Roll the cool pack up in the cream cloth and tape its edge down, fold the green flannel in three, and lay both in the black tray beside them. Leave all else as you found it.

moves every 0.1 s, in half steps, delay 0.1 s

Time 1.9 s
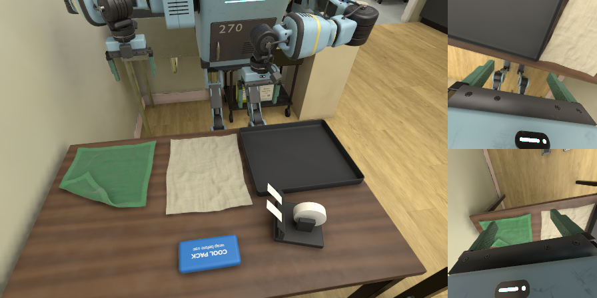C544 R422598437500600499598500520110e368547493 L524618428500600501402500481110e598560451

Re500466500 Le492474512
Re500462500 Le494472513
Re499464497 Le493474514
Re501462496 L502500501e491472516
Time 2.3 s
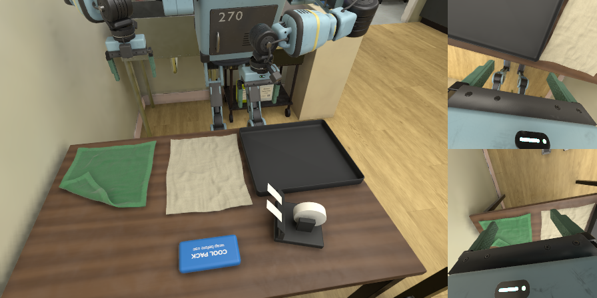C544 R422598437500600499598500520110e368539493 L524618428500600501402500480110e596554454

Re501458496 Le489468516
Re502458494 Le486470517
Re502462494 Le486472517
Re502470494 L500498500e487476515
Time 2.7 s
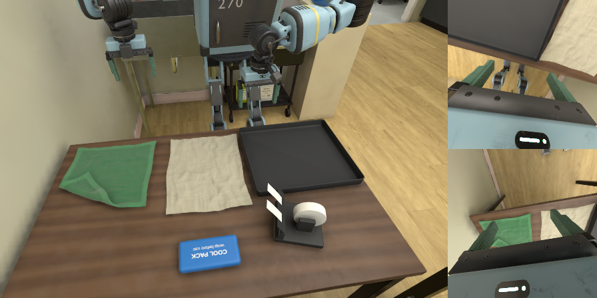C544 R422598437500600499598500520110e368530492 L524618428500600501402500480110e593547457

R500498500e502476497 Le491482513
Re502480497 Le492486512
L500496500
Re501490498 Le494490505
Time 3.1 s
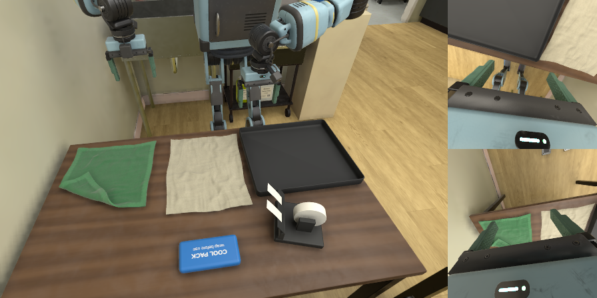C544 R422598437500600499598500520110e369526491 L524618428500600501402500480110e592544460

hold
R499494497
hold
hold
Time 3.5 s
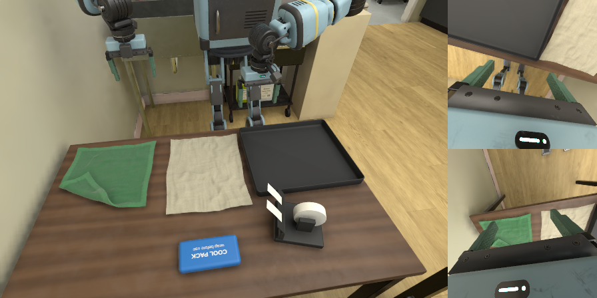C544 R422598437500600500598500520110e369525491 L524618428500600501402500480110e591544460

hold
hold
hold
R498498499
R494500501
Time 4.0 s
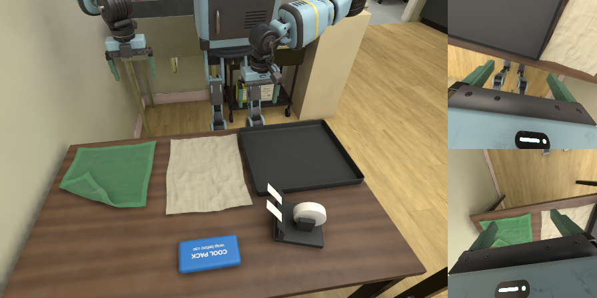C544 R422598437500600499598500520110e369525491 L524618428500600501402500480110e591544460

R489500502499498502500
R483500503499496504500
R479502502499496504500
R475504505501496503500
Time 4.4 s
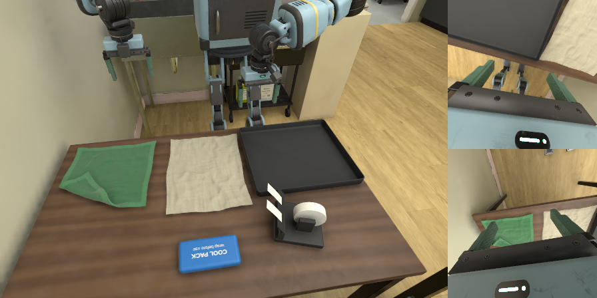C544 R419598438498600499598502522110e368526494 L524617428500600501402500480110e591544460

R472504505501494503500
R468506507501492506500e497510522
R467508509501490506500e496516524 Le501502498
R470510511502490504500e498518528
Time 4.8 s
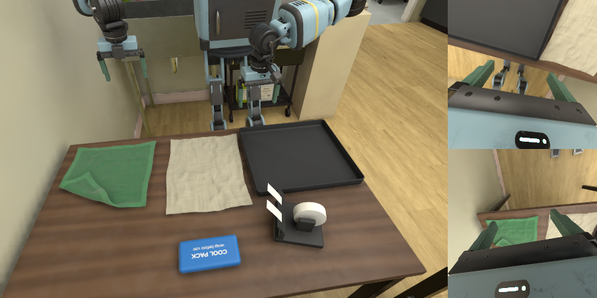C544 R412600439495600499596505528110e367528499 L524618428500600501402500480110e592544460

R472510512503490502500e498522528
R473518515503488502500e499524526
R476522517504486501500e501532527
R481524516504484501500e501536527
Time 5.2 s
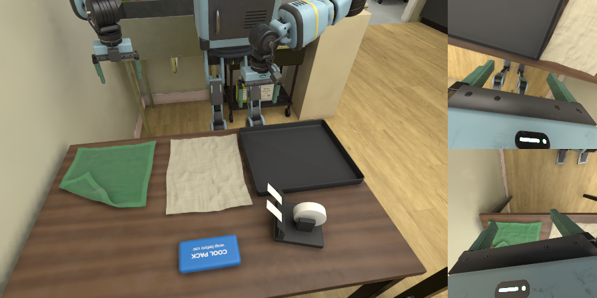C544 R406603442493600501593506536110e367533505 L524617428500600501402500480110e591543460

R489528516506482499500e504542522
R496530517505480496500e508546520
R506534516505476496500e510550517
R514538515506474495500e514556512
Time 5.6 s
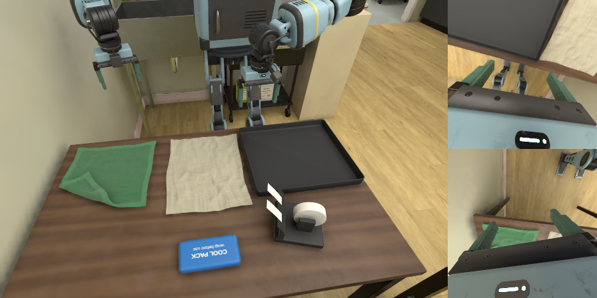C544 R404610446494600505586503551110e368543509 L524617428500600500402500480110e591543460

R525538510506472492500e517558507
R535538505504470491500e522560500
R545536502504468491500e525560493
R554536499504464491500e529562486
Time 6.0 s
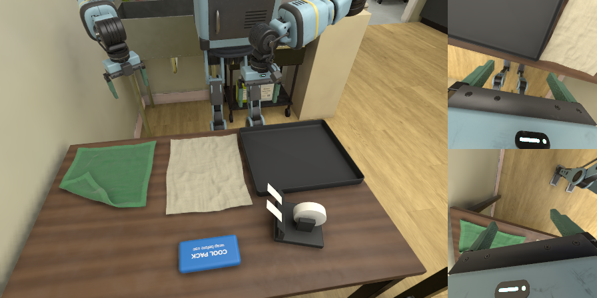C544 R412619448499600508572495569110e373556509 L524617428500600501402500480110e591543460

R562532494502462490500e533560481
R567528491502462490500e534556475
R571524488502458490500e537554467
R575518484500456490500e539548464
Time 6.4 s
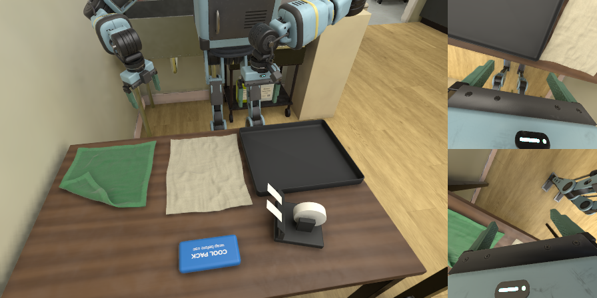C544 R426625446504599511547489587110e381569503 L524617428500600501402500480110e591544460

R579512481497456491500e541542462
R579508481496456492500e542538456
R577506480496456495500
R575498479495458497500
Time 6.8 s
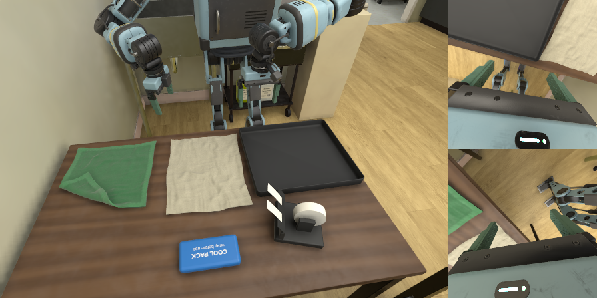C544 R443628442505599510514489598110e390578494 L524618428500600501402500480110e591544460

R572492480493458495500
R569492482493458495500
R561490482494462498500
R556488483493466500500
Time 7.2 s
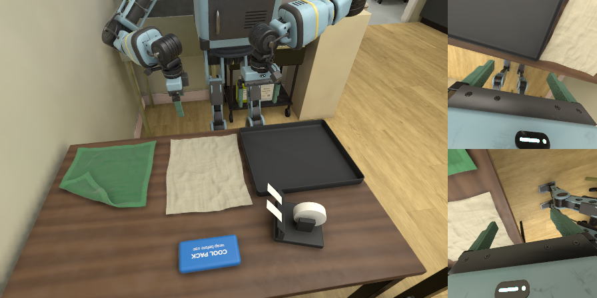C544 R458626437504600507483493598110e399582483 L524617428500600501402500480110e591543460

R552488485492468502500
R545488487493470503500e528498463
R538488487494474501500e524494465
R532488488494478501500e521496473
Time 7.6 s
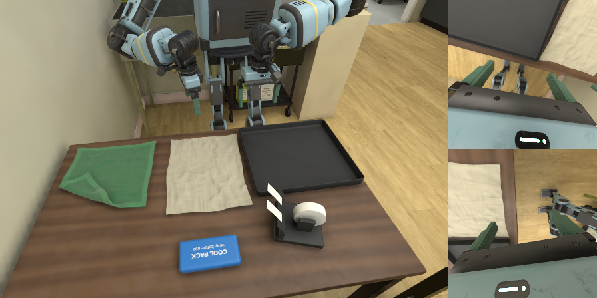C544 R469623434502600503461498592110e406582475 L524617428500600500402500480110e591543460

R526492494496482502500
R521492495496486502500
R515494496497490501500
R508496496498494499500
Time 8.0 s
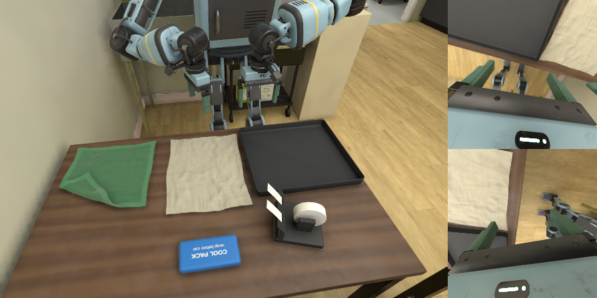C544 R473622433500600500451500587110e409582472 L524617428500600501402500480110e591543461

hold
R500500500
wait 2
B502499498
B509497491
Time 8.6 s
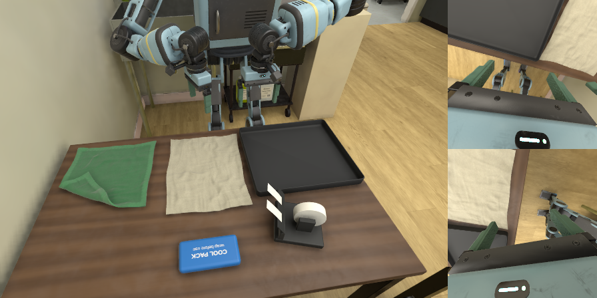C544 R473621432500600500450500587110e409582471 L524617427500600500402500480110e591543460

B520493481
R499502494502500501500 B531489470
B541485460
B548481453
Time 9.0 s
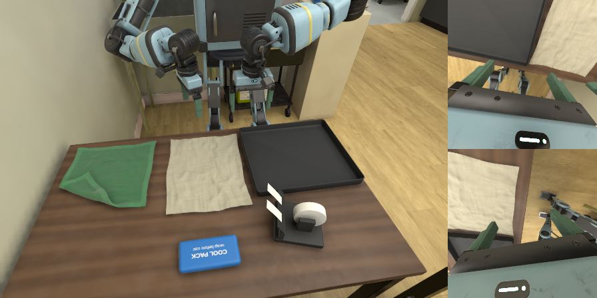C544 R463621423500600500458500591110e402582467 L513617414500600500401500489110e582543440

B554478447
B558477443
B560476440
B558476442
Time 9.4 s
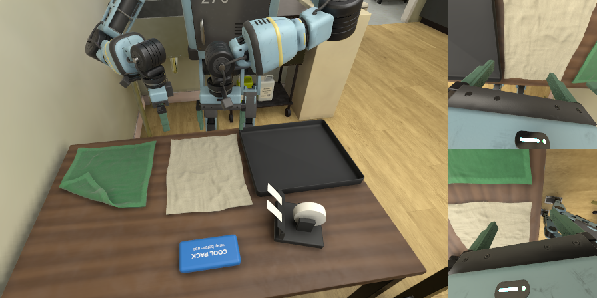C544 R438621405500600500474500597110e386582460 L486617388500600501400500506110e559543403

R501500503 B557477444
B552479448
B546482454
B539485461
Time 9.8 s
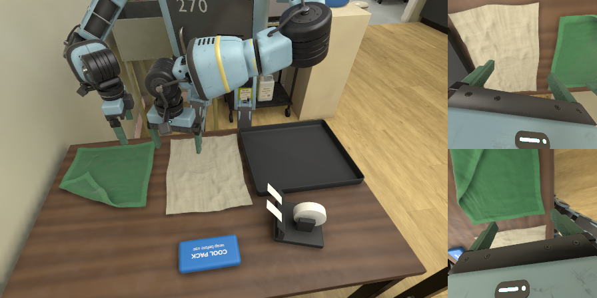C544 R413622394500600500490500600110e370582456 L457617369500600501403500522110e531543371

B529489471
B519493481
B509497491
hold
